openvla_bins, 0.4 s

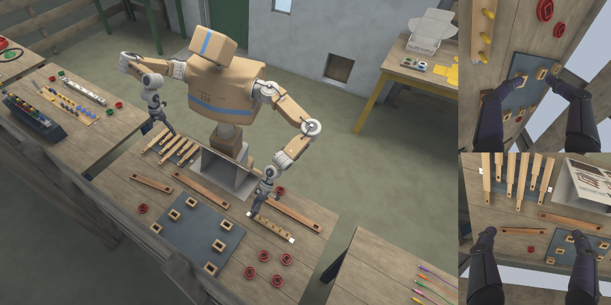R -357 -120 1391, 4 61 79, 91 30 -28, 126, tips 0 -74 146, 0 74 147. L 115 298 1270, -38 88 28, -6 28 -96, 37, tips 0 27 146, 0 -26 147. Base. Camera 2200, -4 -61 -79

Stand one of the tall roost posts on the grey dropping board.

128 128 128 128 128 128 255 128 128 128 128 128 128 128 128 128 128 128 128 76 128 128 128 128 128 128 124 106 82
